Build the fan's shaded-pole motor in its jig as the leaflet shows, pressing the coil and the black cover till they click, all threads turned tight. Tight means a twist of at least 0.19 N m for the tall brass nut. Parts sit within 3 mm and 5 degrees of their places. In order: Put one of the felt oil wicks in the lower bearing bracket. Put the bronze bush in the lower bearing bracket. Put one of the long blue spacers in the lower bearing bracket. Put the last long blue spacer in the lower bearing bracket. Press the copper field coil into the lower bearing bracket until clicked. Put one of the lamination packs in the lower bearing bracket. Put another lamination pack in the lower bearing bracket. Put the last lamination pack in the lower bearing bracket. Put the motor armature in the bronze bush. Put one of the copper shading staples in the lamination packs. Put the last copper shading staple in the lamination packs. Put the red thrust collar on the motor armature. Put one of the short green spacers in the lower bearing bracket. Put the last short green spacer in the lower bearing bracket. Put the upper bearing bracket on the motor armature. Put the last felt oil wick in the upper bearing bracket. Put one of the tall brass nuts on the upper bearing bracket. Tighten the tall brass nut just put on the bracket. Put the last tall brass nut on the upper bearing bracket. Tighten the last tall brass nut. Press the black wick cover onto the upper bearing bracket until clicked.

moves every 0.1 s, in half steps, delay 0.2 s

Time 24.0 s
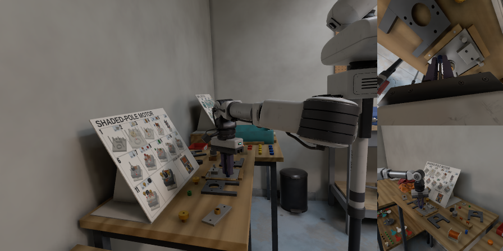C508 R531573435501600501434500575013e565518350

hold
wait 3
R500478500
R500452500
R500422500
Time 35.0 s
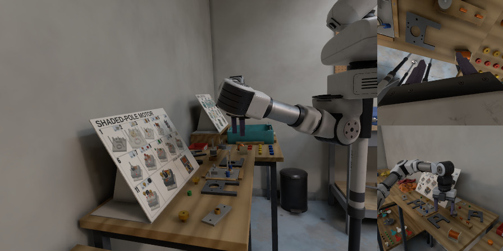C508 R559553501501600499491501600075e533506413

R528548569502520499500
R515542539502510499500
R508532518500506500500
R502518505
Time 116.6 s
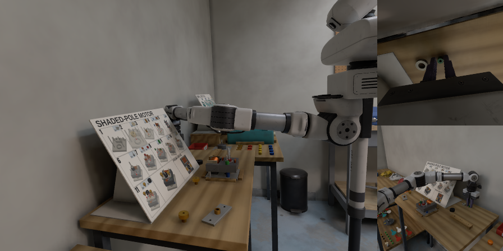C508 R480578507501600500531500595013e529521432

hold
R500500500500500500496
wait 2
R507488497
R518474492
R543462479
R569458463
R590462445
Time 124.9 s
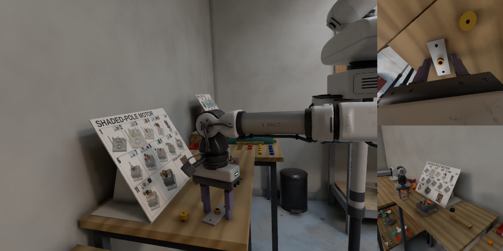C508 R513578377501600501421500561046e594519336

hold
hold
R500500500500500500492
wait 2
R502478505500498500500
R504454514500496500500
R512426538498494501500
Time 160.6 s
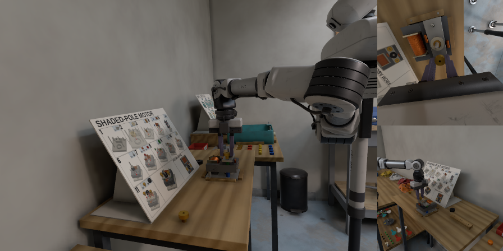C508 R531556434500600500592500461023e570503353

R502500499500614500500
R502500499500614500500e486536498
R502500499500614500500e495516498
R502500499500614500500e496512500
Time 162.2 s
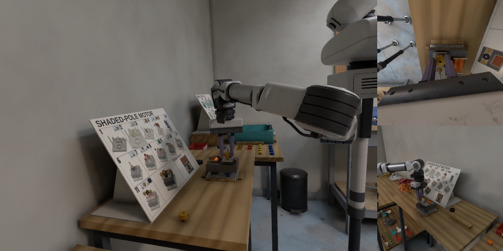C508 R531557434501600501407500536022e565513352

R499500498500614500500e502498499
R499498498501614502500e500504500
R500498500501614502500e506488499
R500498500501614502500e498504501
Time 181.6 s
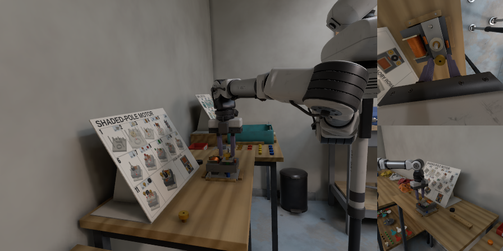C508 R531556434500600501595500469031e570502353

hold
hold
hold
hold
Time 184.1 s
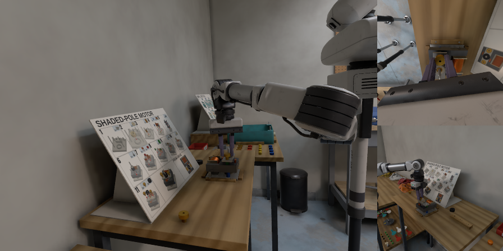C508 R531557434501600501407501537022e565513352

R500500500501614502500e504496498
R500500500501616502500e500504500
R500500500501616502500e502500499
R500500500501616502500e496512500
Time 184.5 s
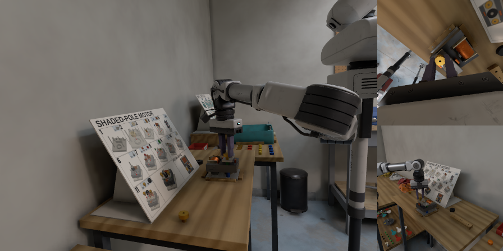C508 R531557434501600501459500591022e565512352

R500500500500608500500e502496499
R500500500500574500500e504490500
hold
R500500500500510500500
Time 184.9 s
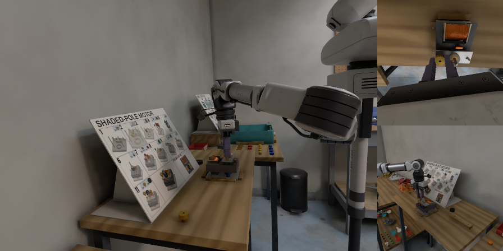C508 R531557434501600501522499598024e566512352

hold
hold
R500500500500502500510
R500500500500502500508
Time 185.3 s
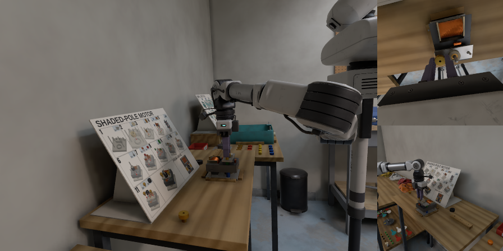C508 R531557434501600501528499596023e566512352

hold
hold
hold
hold
hold
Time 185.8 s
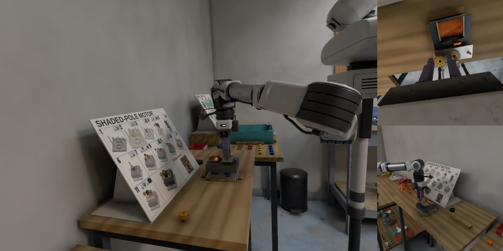C508 R531557434501600501529499596031e566512352

hold
R499486498
R498472495500496500500
R484470474500486500500
R469480450500472500510
R451490423500450500500
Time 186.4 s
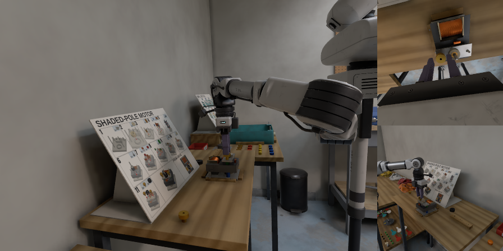C508 R529552431501600501523499597031e567510351

R440498404500430500500
R436504395498416501500
R437508397498410501500e542484481
R439512402498408501500e531480491
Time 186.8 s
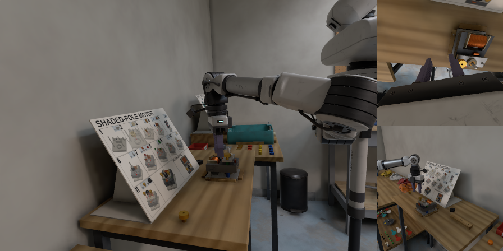C508 R517552412501600501475499597041e575510346

R440514404500406500500
R440518404500406500500
R440522404498408501500
R438530405498412501500
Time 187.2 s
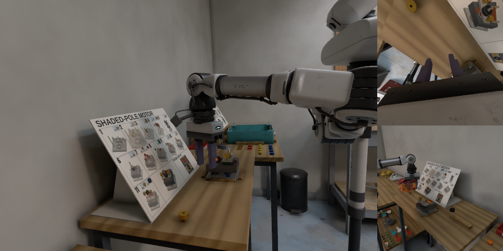C508 R505555393501600501422500562041e580507345

R441538406499418503500
R449546420501434502500
R462548438498452501500
R476542465500474500500
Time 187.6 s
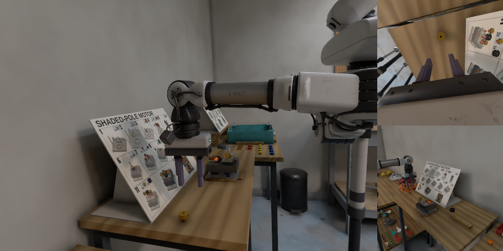C508 R495562377501600501402500518041e580509344

R486534484498488501500
R497520497
hold
R500500500501500502500
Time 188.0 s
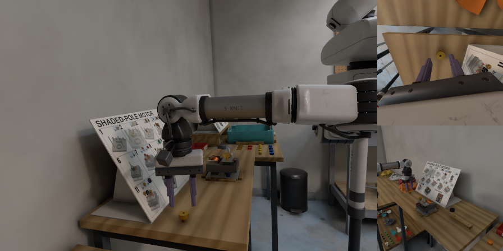C508 R492569372501600500400501506041e578512344

hold
hold
R501514502
R501528502501500497500
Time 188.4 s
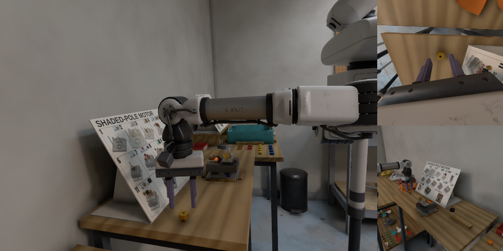C508 R492569372500600501400500505041e578512344

R500534500
R500528500
R500516500
R500508500
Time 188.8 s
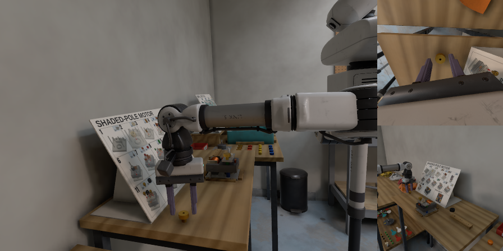C508 R492575372501600501400501506041e578515344

hold
hold
R500500500500500500473
hold
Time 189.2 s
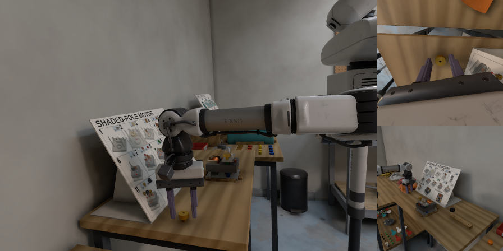C508 R492575372501600501400501505041e578515343

hold
hold
hold
hold
hold
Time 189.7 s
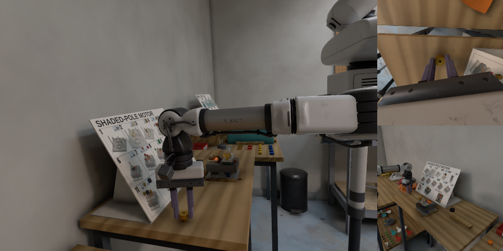C508 R492575372501600501400501505024e578515343

hold
R502480505500492500500
R509458516500482500500
R521432539500460500500
R536422561500440500500
R546422580500420500500e516450511
R550430589500408500500e512464508
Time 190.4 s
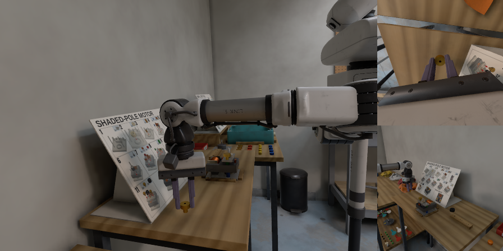C508 R496564379501600501402501481024e579508345

R550442589500400500500e502482505
R549452587502400499500e500478509
R548460584502400499500e496482511
R547464582502400499500e490488511
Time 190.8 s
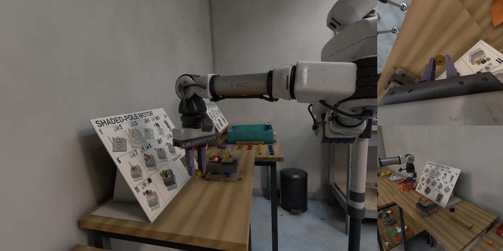C508 R505553394500600500428500431024e581502346

R545466583500400500500e486488513
R546470585500400500500e479488516
R547474586500400500500e471494519
R549476587502400499500e471488524
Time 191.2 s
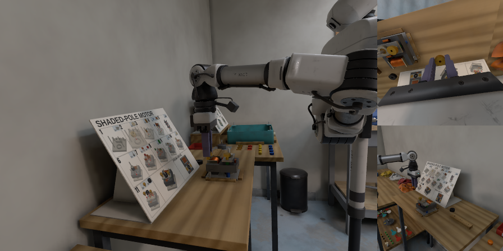C508 R514545411500600500487500401024e578498349

R551480591502400499500e469484529
R553484595502400499500e461486535
R558496601502402499500e445500539
R559508603502406499500e434510544
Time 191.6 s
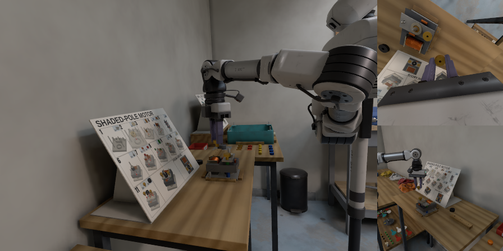C508 R525541431500600500560500420024e572496355

R550528589500424500500e445504544
R539544568500442500500e456510535
R521546539502464499500e465526520
R510538517502482499500e475530507
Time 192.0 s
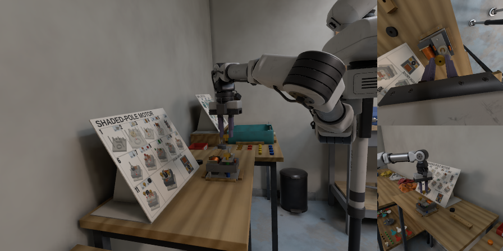C508 R535545449500600499592500461024e561497363

R500522504
hold
R500500500
hold
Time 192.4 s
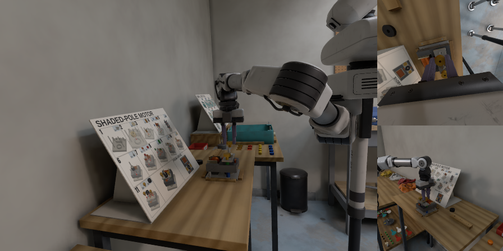C508 R537550451500600500595500469024e558501364

hold
R500508500
R500516500
R500520500
R500520500
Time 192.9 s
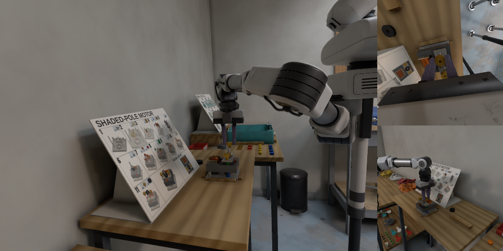C508 R537552451500600500595500469024e558501364

R500520500
R500520500
R500512500
hold
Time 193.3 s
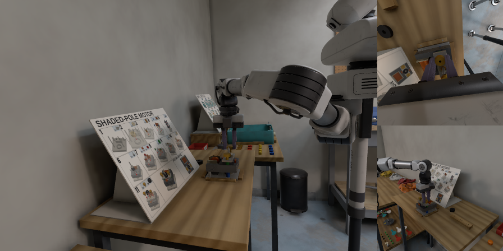C508 R536556451500600500595500469024e557502363

hold
R502504499499544498500
R502504499499588498500
R502504499499614498500e472560501
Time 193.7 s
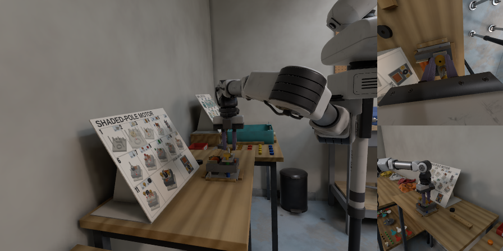C508 R537556451500600500592500461024e557504363

R502504499499618498500e477552502
R500504500499618498500e490522502
R500504500497618499500e495508502
R500504500497618499500e498500501
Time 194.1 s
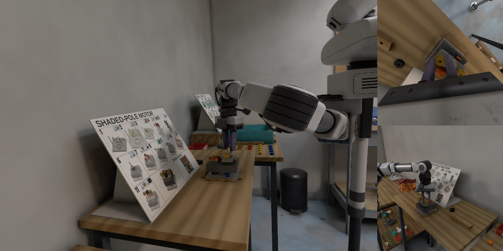C508 R537556451500600500537500407024e553512363

R502504499497618499500e497506499
R502504499500618500500e502500499
R500504500499618498500e498504501
R500504500497618499500e500496500
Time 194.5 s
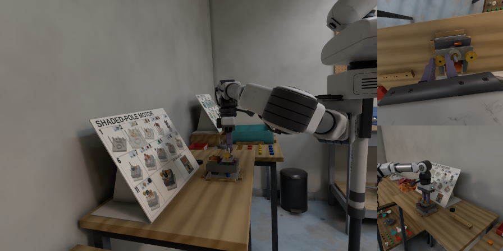C508 R537556451500600500460501408024e553513363

R500504500498618501500e498504501
R500502500500618500500e500500500
R500502500498618501500e498502501
R500502500498618501500e500498500
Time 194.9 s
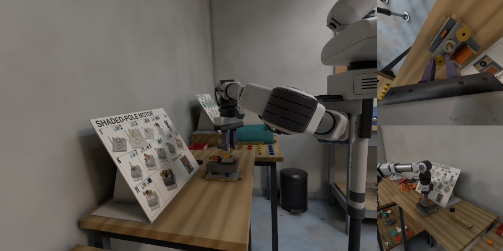C508 R537556451501600500406501465024e553513363

R500502500498618501500e498504501
R502502499500618500500e502498499
R502502499500618500500e499502503
R502502499498616501500e502496499
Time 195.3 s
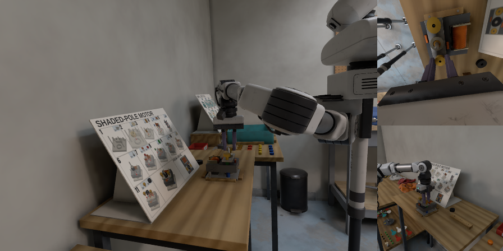C508 R537556451500600500410500544024e553513363

R500502500498616501500e498504501
R502502499497616499500e499498503
R502502499499618498500e498504501
R502502499497618499500e500496500
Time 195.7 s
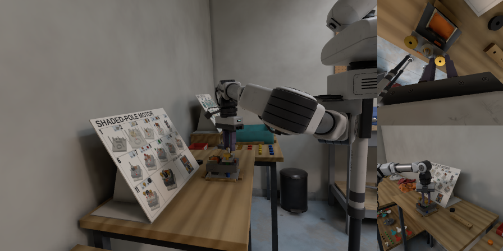C508 R536556451500600500468500595024e553513363

R502502499497618499500e496504502
R502502499497616499500e499496503
R502502499497616499500
R502502499497616499500e485530506
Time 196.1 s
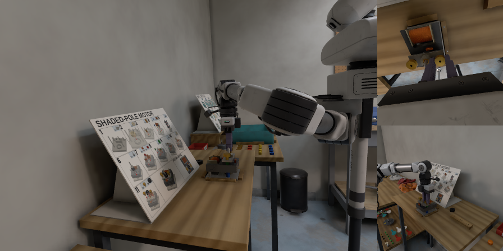C508 R537556451500600501555499584024e552513363

R502502499498610501510
R502502499498572501507
R502502499500532500500
hold
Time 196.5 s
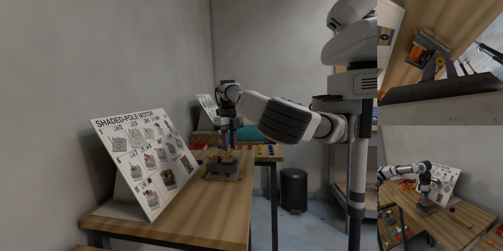C508 R537556451500600501592500539024e550520364

hold
hold
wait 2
R498500501500454500500
R498500501500408500500e515456495
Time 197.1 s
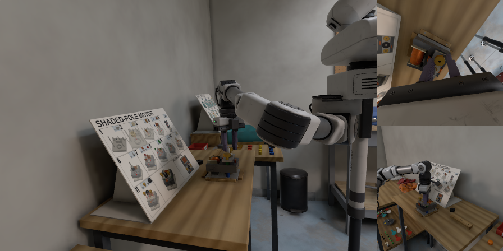C508 R537556451500600501593500536031e550520364

R500500500500382500500
R502500499500380500500
R500500500500380500500
R500500500500380500500e526442499
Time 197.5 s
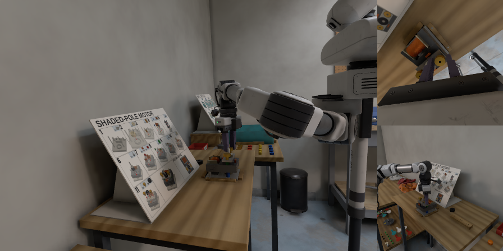C508 R537556451500600500557500582031e553511363

R500500500502380499500e519464498
R500500500502380499500e513478499
R500500500503380501500e504494500
R500500500500380500500e504492500
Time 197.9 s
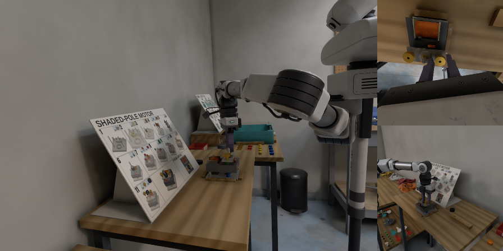C508 R537557451501600500478500598031e557503363

R500500500500380500500e497506499
R500500500500380500500e498502501
R500500500500382500500e497504499
R500500500500382500500e497504499
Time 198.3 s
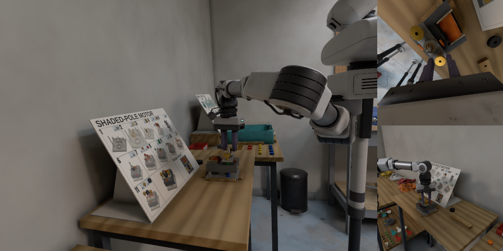C508 R537557451501600500414501551031e557503363

R500500500501380502500e502498499
R500500500501380502500e502498499
R500500500500380500500e504492500
R500500500502380499500e497508499
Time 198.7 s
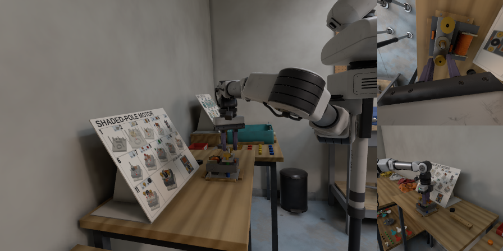C508 R537557451500600500404500472031e557503363

R500500500500380500500e498502501
R500500500500380500500e497504499
R500500500500380500500e498502501
R500500500501380502500e502500499
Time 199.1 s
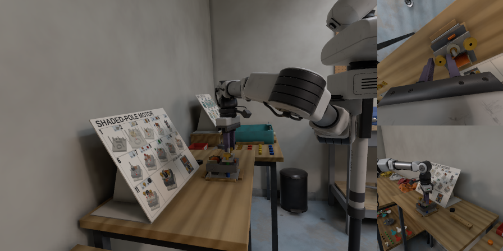C508 R537556451501600500455500410031e557503363

R500500500501380502500e504496498
R500500500500380500500e504492500
R500500500500380500500e497504499
R500500500500388500500e502496499
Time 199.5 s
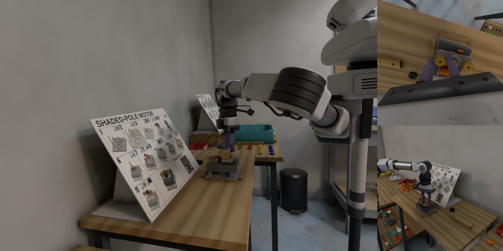C508 R537556451500600500545500411031e557502363

R500500500500426500500
R500500500500468500500
hold
R500500500500500500484
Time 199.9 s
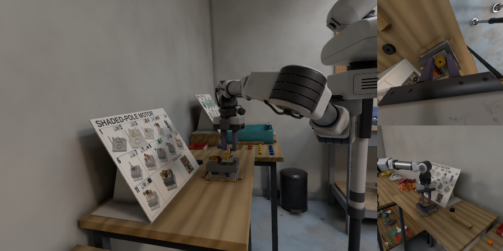C508 R537556451500600500584500446031e558501363

hold
hold
hold
hold
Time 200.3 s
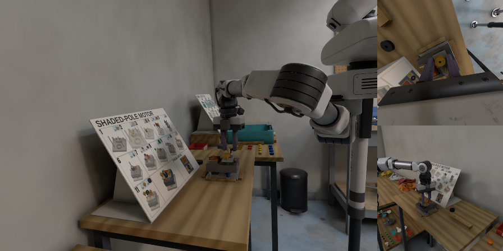C508 R537556451500600500584500446024e558501363

hold
R500500500500508500500
R500500500500544500500
R500500500500582500500
R500500500500606500500
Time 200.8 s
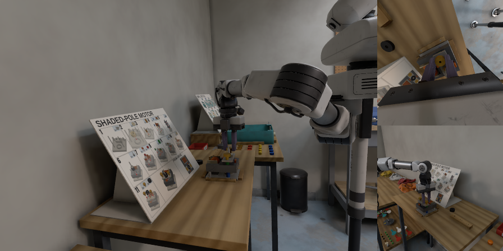C508 R537556451500600500582500443024e557502363

R500500500500612500500e474558501
R500500500499614498500e482536504
R500500500499614498500e492518501
R500500500500612500500e496510502
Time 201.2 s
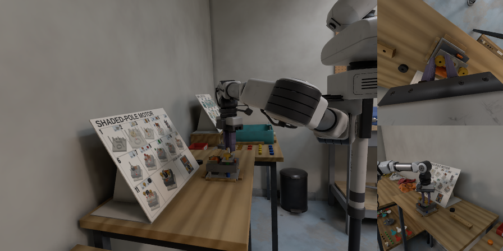C508 R537556451500600500525500403024e553512363

R500500500500612500500e498504501
R500500500500614500500e498504501
R500500500500614500500e503494501
R500500500498614501500e499500503
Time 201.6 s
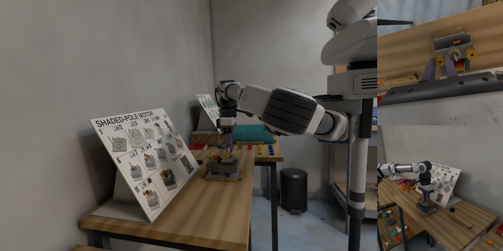C508 R537557451501600500442501419024e553513363

R500500500498612501500e501494502
R500500500498612501500e496504502
R501500502500614500500e501494502
R501500502500614500500e500500500
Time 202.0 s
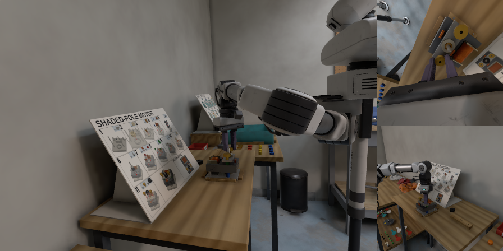C508 R537557451500600500402500483024e553513363

R501500502500614500500e503492501
R501500502500612500500e498502501
R501500502500614500500e501494502
R501500502498614501500e498502501
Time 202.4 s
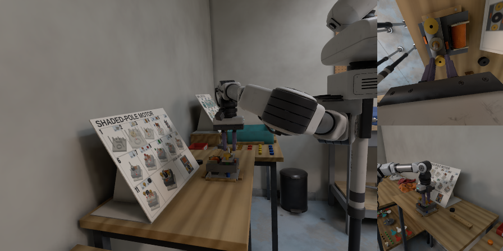C508 R536557451501600500413500549024e553512363

R503500501498614501500e501494502
R503500501500612500500e500502500
R503500501499612498500e502494499
R502498499499614498500
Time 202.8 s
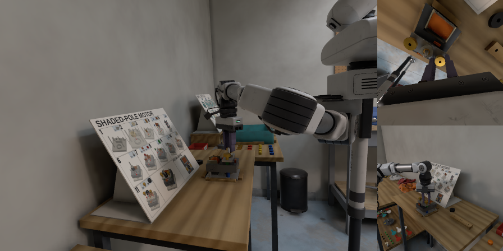C508 R536557451500600500472500596024e553512363

R502498499499614498500e500500500
R502498499497614499500e496504502
R502498499498612501500
R502498499498612501500
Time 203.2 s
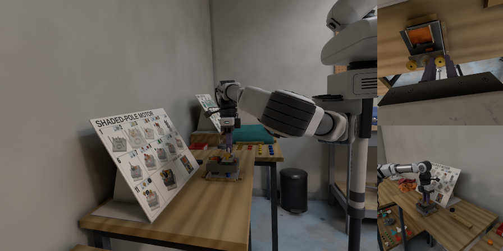C508 R536557451501600500547499588024e553513363

R502498499500606500510
R502498499500570500507
R502498499498530501500
hold
